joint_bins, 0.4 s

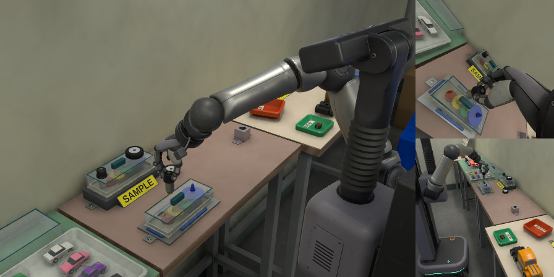R joints 149 1 65 96 -67 -58 75, 422 164 134, 0 0 -100, 97 22 0, 16, tips 13 24 104, 21 51 105, 6 53 105, -9 37 46. Torso joints 547. Base. Camera -283 669 712, 65 -58 -49, -66 -75 1

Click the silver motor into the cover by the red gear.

125 112 127 127 123 135 144 3 128 128 128 128 128 128 128 128 128 128 128 128 128 128 128 128
